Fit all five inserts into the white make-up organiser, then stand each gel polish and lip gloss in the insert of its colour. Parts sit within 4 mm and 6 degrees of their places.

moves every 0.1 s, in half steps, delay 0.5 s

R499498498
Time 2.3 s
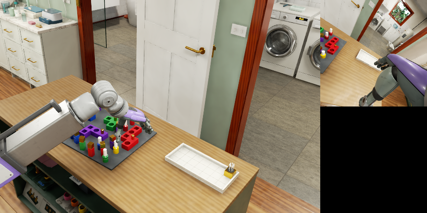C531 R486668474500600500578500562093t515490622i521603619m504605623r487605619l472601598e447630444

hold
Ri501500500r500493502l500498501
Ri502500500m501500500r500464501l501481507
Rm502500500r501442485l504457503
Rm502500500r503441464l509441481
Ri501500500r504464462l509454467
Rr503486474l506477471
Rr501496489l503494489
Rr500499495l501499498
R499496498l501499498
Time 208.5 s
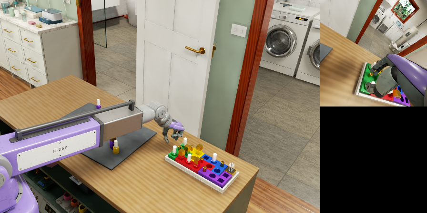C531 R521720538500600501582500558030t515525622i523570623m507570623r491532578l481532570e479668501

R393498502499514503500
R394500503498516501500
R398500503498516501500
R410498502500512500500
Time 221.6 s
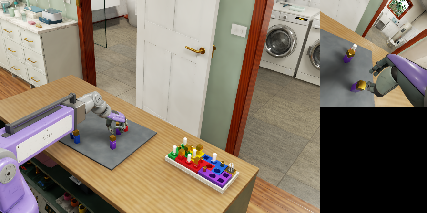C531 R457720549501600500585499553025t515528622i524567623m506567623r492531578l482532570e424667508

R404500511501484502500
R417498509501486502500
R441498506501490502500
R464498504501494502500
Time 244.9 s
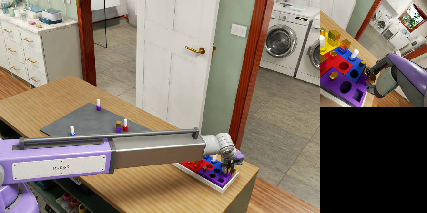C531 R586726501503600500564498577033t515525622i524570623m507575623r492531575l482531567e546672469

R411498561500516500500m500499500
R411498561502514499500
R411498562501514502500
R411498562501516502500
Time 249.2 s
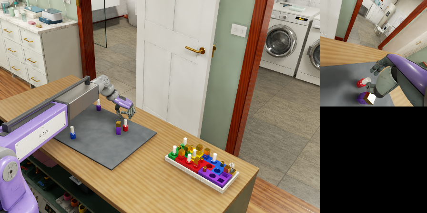C531 R469726586500600500599500515029t515525622i524570623m506570623r492531578l482532570e434672554

hold
hold
Rt500503500i500498500m500496500
Rt500505500i500496500m500494500
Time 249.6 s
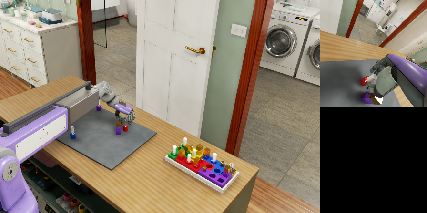C531 R469732586500600500599500516029t515525622i524570623m506570623r492531578l482532570e434678554

Rm500494500
Rt500504500i500496500m500494500
Rt500504500i500496500m500494500
Rt500504500i500496500m500494500
Rt500504500i500496499m500494499
Rt499500500i500496499m500498499
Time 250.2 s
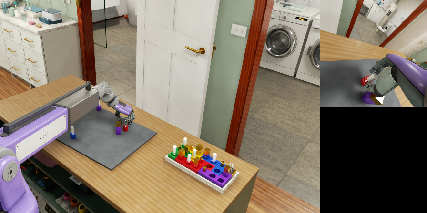C531 R468732586500600500599500516022t515529622i524567623m506565623r492531578l482532570e434678554

Rt500499500
hold
hold
Ri500501501
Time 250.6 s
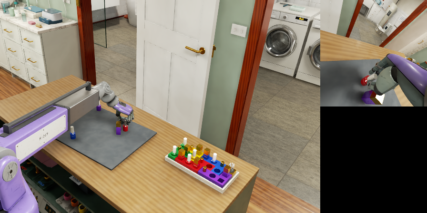C531 R468732586500600500599500516013t515533622i524562623m506559624r492531578l482532570e434678554

hold
Ri500499500
Ri500497499
Ri500496499
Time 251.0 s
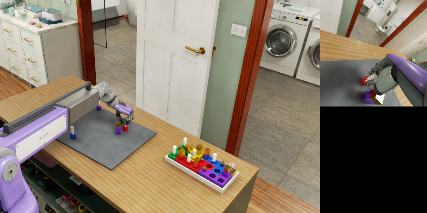C531 R468732586500600500599500516012t515532622i524559622m506558623r492531578l482532570e434678554

hold
Ri500502500
Rt500505499i500505501
Rt501510497i499502501m500496499r500499497l501500498
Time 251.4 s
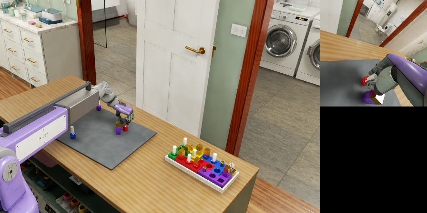C531 R468732586500600500599500516012t515532622i524558622m506558623r492531578l482532570e434678554

Rt500508497r500499496l501499496
Rt500506498m500495498r500499496
R499490498t499506498i500498499m500493497r500499496l501499496
R501478497t500508498i500497500r500499496l502500496
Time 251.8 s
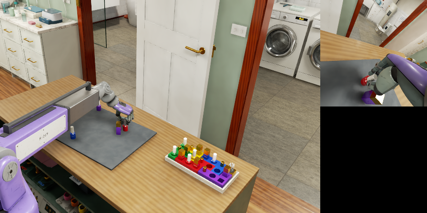C531 R468732586500600500599500516012t515532622i524559622m506558623r492531578l482532570e434678554

R507456493t500509497m499492496r500499496l502500496
R517436486500502500500r500499496l501500496
R533424473r500499496l500499496
R553428460t500510497i499497499r500499496l500500497
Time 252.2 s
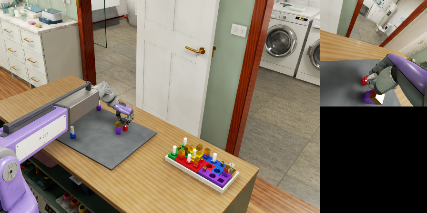C531 R468732586500600500599500516009t516535621i523560622m506558623r492530574l482531566e434677554

R569440449500502500500t500511496m500492496r500499496l500500497
R578456443t500513495i499496499m500491496r500500496
R582472438500502500500
R585482436500502500500r500501497
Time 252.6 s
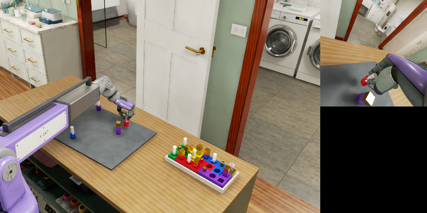C531 R472721583500600500599500515008t516535622i523559622m506557623r492529569l483531560e437668551

R586490438
R588494437499502498500
R587498435499504498500
R585498436
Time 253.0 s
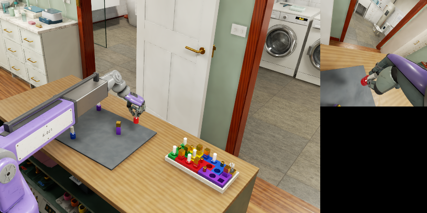C531 R488711572499600500599501514008t516535621i523559622m506557623r492528565l483531557e450660541

R585498436502502499500
R587498435502502499500
R587498435t499512496
R587496435499504498500
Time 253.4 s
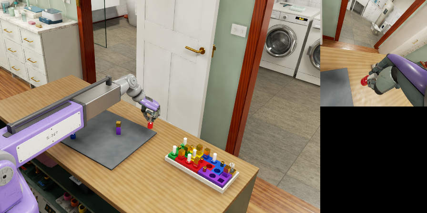C531 R506710559499600500599501512008t516535621i523559622m506557623r492529564l483531557e466659531

R587496435
R587498435
R586498438500502500500t498511496i500497499
R585498436t499513495i500496499m500490495
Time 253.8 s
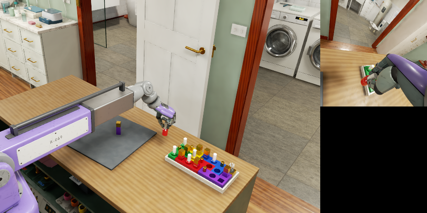C531 R524710546499600500599501511008t516535621i523559622m506557623r492529564l483531557e481659520

R585496436502502499500
R585498436501504497500t499511496i499497499m499491496
R582498438t499512495m499490495
R574498446t499511496
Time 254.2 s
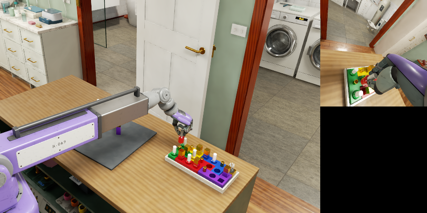C531 R542710533499600500600501509008t516535622i523559622m506557623r492529564l483531557e497659510

R558496457500502500500t499512495
R538496470
R518498483t499510497i500498500m499491496
R504498492t498508498i500499500m499492497
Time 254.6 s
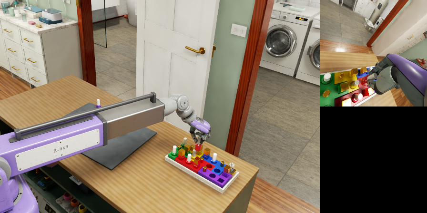C531 R560710521500600500600500507008t515535622i523559622m506558623r492529564l483531557e513659500

hold
hold
Rt499509497
hold
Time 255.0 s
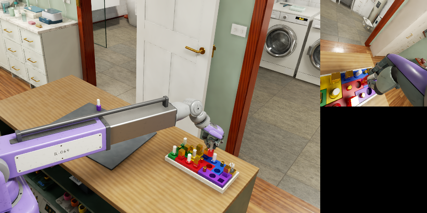C531 R570710514499600500600501506008t515535622i523559622m507557623r492529564l483531557e521659495

hold
Rt500510497m500491496
R497496499t500510496
Rt500511496i500498499
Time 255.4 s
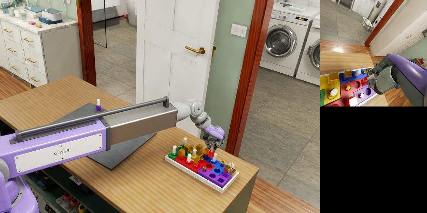C531 R570710514499600500600501506009t515534622i523559622m506557623r492529564l483531557e521659495

Rm499491495
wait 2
R501510497i499498500
R502526496499500503500
R502546496
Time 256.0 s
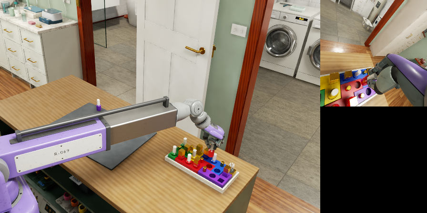C531 R569710514499600500600501506008t515535622i524559622m507558623r492529564l483531557e521659495

R501558497
R499556498
R499546498t500509497i500499500m499492496
R498538497
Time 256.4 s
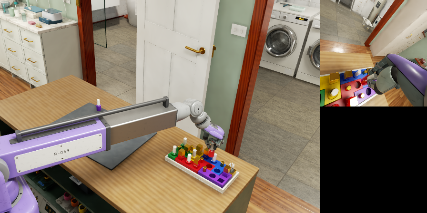C531 R570712514499600500600501506008t515535622i523559622m507557622r492529564l483531557e522661495

R499532498
R499526498
R499520498
R499510498
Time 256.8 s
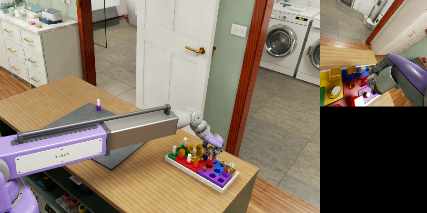C531 R570723514498600500600502506008t515535622i523559622m506557622r492529564l483531557e522671495

hold
hold
Rt499507498m500494498
Rt500502499i500499500m500498499r500500499
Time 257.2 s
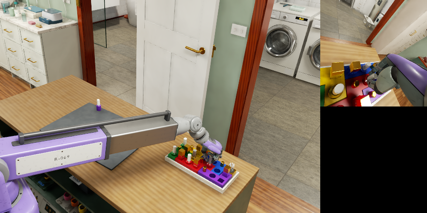C531 R570731514498600500600502506008t515535622i523559622m506557622r492529564l483531557e522677495

Rt500499500i500501500m500501500r500500501
Rr499500500
Rm500501500r500500499
Rt500499500i500502501r500500499
Rt500497500i500504501m500503500
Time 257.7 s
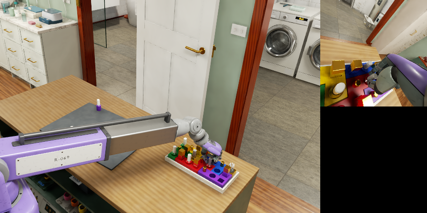C531 R570731514498600500600502506009t515534622i523559622m506557623r492529564l483531557e522677495

Rt500493500i500507501m500508500r500500503l500500503
Rt500495500i500505500r500499505l500500505
Rt500498500i500503500r499501509l500501510
hold
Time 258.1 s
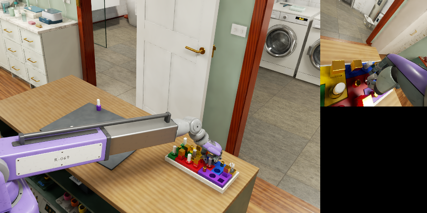C531 R570731514498600500600502506011t515533622i523560622m506559623r492529565l483531557e522677495

Rl500500503
R499496498r500501503l500501502
R499484498l500501502
R499468498r500501502
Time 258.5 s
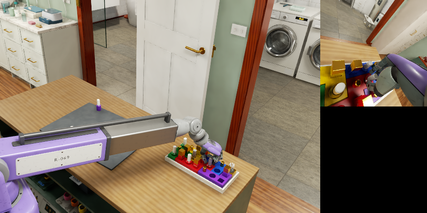C531 R570732514498600500600502506024t515527622i523566623m506566623r492528569l483530561e522677495

R496452498r500501502l500501504
R489448502
R468460517
R443476530
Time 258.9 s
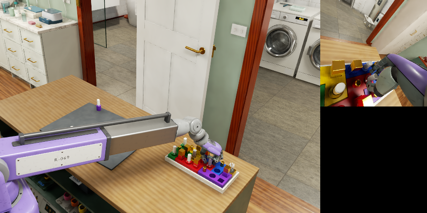C531 R570731514498600500600502506024t515528622i524567623m506567623r492530576l482531567e522676495

R421490543500502500500
R409496551
R404498554500502500500
R402498555502502499500
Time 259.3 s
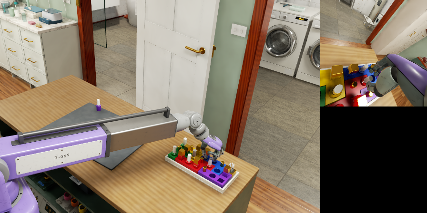C531 R568722515498600500600502506024t515528622i524567623m506567623r492531578l482532570e519668496

R401498554500504500500
R403500553
R404498554500502500500
R404498554
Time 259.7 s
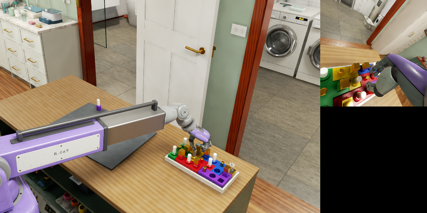C531 R552720525499600500600501505024t515528622i524567623m506567623r492531579l482532570e503667505

R404498554500502500500
R404498554501502502500
R403498553501502502500
R403498553501502502500
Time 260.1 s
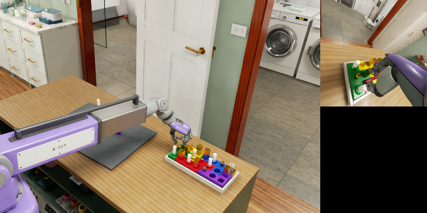C531 R532721536499600500600501503024t515528622i524567623m506567623r492531579l482532570e485668515

R406498553500502500500
R406498553500502500500
R404498554501502502500
R406498553501502502500
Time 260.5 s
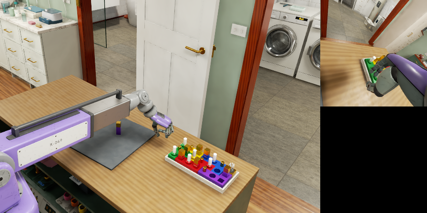C531 R511721548500600500600500502024t515528622i524567623m506567623r492531579l482532570e467668525

R406496553500502500500
R406498553500502500500
R411498550501502502500
R422498542501502502500
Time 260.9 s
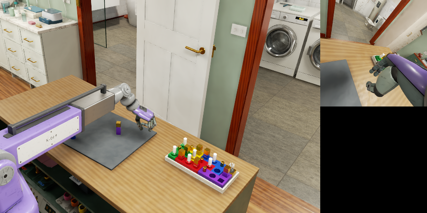C531 R491721560500600500600500500024t515528622i524567623m506567623r492531579l482532570e450668535

R445498529
R466498518
R484498506
hold
